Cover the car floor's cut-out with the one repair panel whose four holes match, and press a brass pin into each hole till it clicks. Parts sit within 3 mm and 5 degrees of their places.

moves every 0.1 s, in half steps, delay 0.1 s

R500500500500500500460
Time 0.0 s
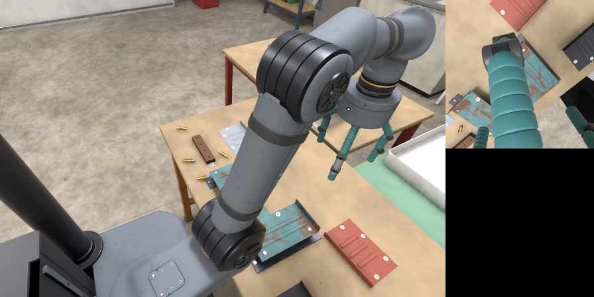C545 R569618354500600499544499410128e521542319

R504510496500498500460
R509526490499492499460
R516550480496486499460
R524572468496482499460
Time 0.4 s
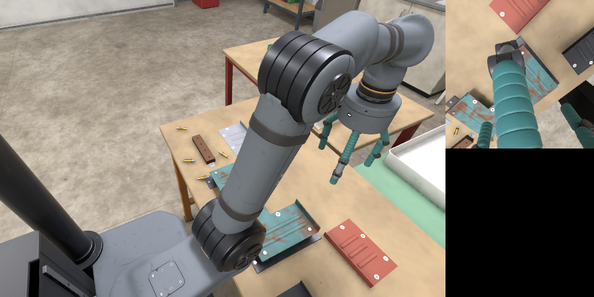C545 R571624351501600498549498413107e523542319

R530586462497478497460
R532590459496476496460
R531590461494476497460
R531590463494476497460
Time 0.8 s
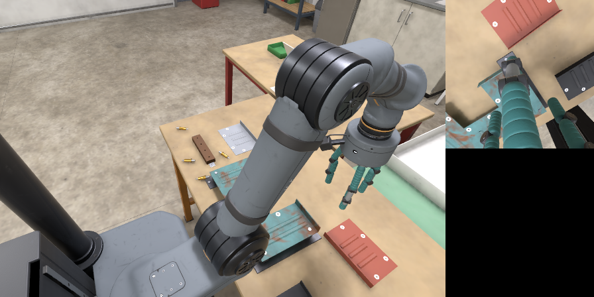C545 R578644343502600494564494423070e530545318

R532590462494476497500
R532592459494474497500
R531590461494474497500
R532588462494476497500
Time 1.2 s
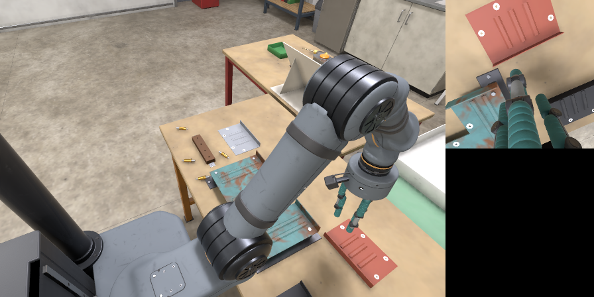C545 R584664334504599490577491437039e541552320

R531588463494478497500
R528586466496480499500
R520572475499486499500
R512556484500494497500
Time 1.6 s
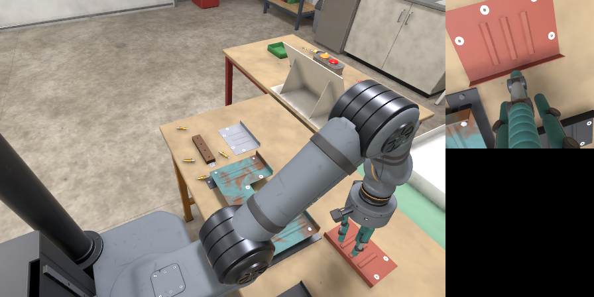C545 R590682327506599488585489449039e552562321

R505534491500498497500
R501512499
hold
R500500500
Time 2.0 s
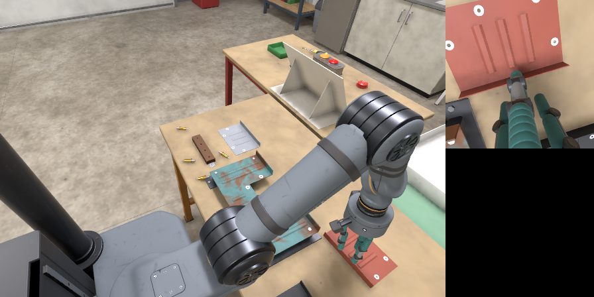C545 R590687326507599488586488450039e554564321

R500500500500500500494
R500514500
R499536501
R500548500499498499500
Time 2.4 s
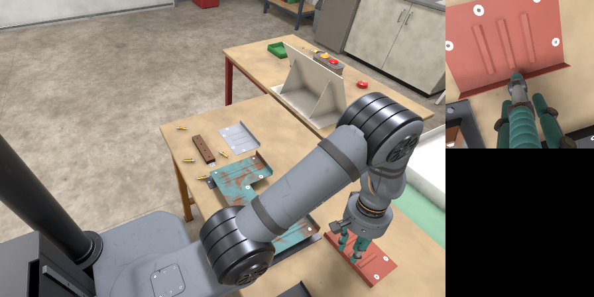C545 R590689326507599488586488450033e555565321

R503546497499498499500
R503536497
R504528498
R506516500
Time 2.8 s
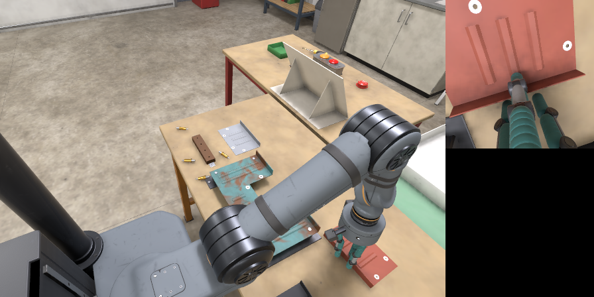C545 R590699326507599488586488450033e560573324

hold
hold
R500504500500500500466
hold
